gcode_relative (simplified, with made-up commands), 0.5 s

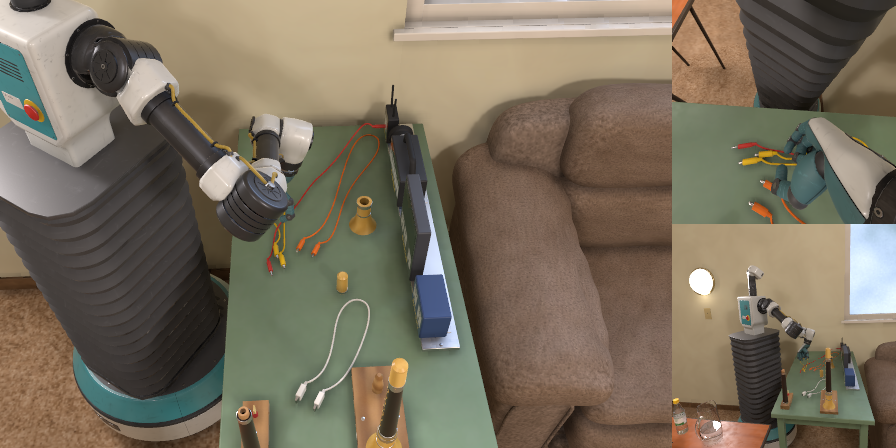R 155 -383 829, -24 -47 -85, -23 88 -42, 8, tips 17 30 106, 18 64 108, 6 43 74, -10 40 66, -21 39 60. Base. Camera -580 -967 1922, 56 33 -76, 52 -86 1

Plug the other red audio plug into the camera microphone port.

G91 G1 X-38.4 Y0.0 Z-14.9 A10.6 B0.9 C24.1 S8.6
